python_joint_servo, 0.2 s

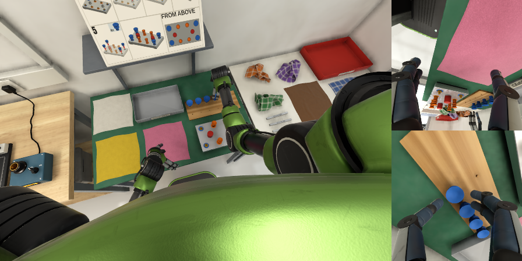R joints 5 18 73 -14 -58 -155, 616 -289 880, -8 4 -100, -89 44 9, 51, tips 0 -34 145, 12 34 146, -12 34 146. L joints -36 -35 119 -31 -50 -104, 301 83 882, 12 -32 -94, 94 35 0, 126, tips 0 75 145, 12 -74 147, -12 -74 147. Torso joints 750. Base. Head -15 69. Camera 87 -15 1730, 35 -9 -93, -26 -97 0
right.servo_j([0.091, 0.306, 1.268, -0.249, -1.011, -2.700])
right.gripper.move(0.051)
right.move_thumb(0.000, -0.034, 0.145)
right.move_index(0.012, 0.034, 0.146)
right.move_middle(-0.012, 0.034, 0.146)
left.servo_j([-0.625, -0.605, 2.080, -0.533, -0.869, -1.812])
left.gripper.move(0.126)
left.move_thumb(0.000, 0.075, 0.145)
left.move_index(0.012, -0.074, 0.147)
left.move_middle(-0.012, -0.074, 0.147)
torso.move(0.750)
base.move(0.000, 0.000, 0.000)
head.move(-0.260, 1.199)

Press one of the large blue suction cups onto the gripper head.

right.servo_j([0.091, 0.310, 1.254, -0.251, -1.002, -2.697])
right.move_thumb(0.000, -0.035, 0.145)
